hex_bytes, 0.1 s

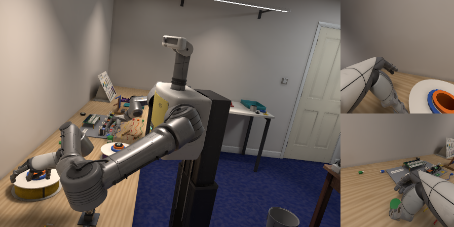R -304 625 1568, -32 90 -30, -68 0 73, 53, tips 13 16 134, 26 86 136, 7 86 135, -11 44 72. L -461 580 883, -46 87 21, 71 21 67, 104, tips 9 10 133, 25 -113 135, 7 -113 135, -11 -44 71. Base. Camera 1513, 4 27 96, 99 -14 0

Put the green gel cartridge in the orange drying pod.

7EF8028238008008007DC80080080080080080080080080080080080080080080080080080000B800800800800800800800800800800800800800800800
